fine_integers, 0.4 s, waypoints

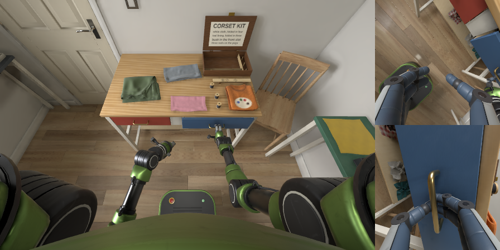R 628 -221 706, 95 -1 -30, 30 0 95, 0, tips 0 -8 141, 12 -2 142, -12 -2 142. L 379 113 865, 27 -1 -96, 67 -72 19, 32, tips 0 25 145, 12 -24 146, -12 -24 146. Base. Head 0 60. Camera 100 0 1647, 50 0 -87, 0 -100 0
62847,-22068,70595,14329,14314,10402,0,0,-762,14125,1152,-213,14209,-1151,-216,14194,37930,11300,86487,27896,11243,3865,3155,0,2490,14528,1151,-2380,14637,-1152,-2371,14647,0,0,0,-13,10480

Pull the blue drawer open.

61519,-22020,70712,14341,14332,10388,0,0,589,13227,1152,-798,13824,-1152,-814,13799,37892,11305,86501,27887,11240,3880,3159,0,2484,14532,1151,-2427,14601,-1151,-2361,14653,12,4,0,8,10474
